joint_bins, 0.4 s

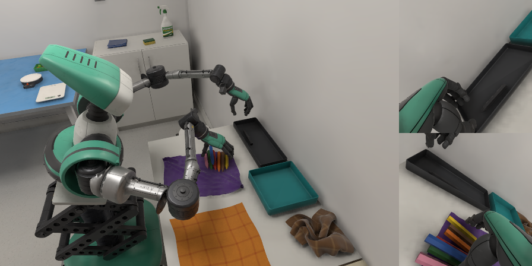R joints 102 35 -78 116 48 -99 86, 556 -60 39, 0 0 -100, 97 -22 0, 96, tips 15 -12 123, 21 104 125, 4 106 125, -12 107 121, -28 105 102. L joints 115 30 -80 75 72 -70 31, 719 93 119, 0 0 -100, -96 27 0, 36, tips 15 -21 124, 21 -72 125, 4 -72 125, -13 -73 122, -28 -75 110. Torso joints 88. Base. Camera 333 -831 802, 15 77 -63, 97 -24 -5

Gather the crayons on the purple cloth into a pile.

124 129 125 128 124 131 129 255 128 128 128 128 128 128 128 128 128 128 128 128 128 128 128 128 128 128 128 128 128 128 95 128 128 128 128 128 128 128 128 128 128 128 128 128 128 128 128 128 128 128
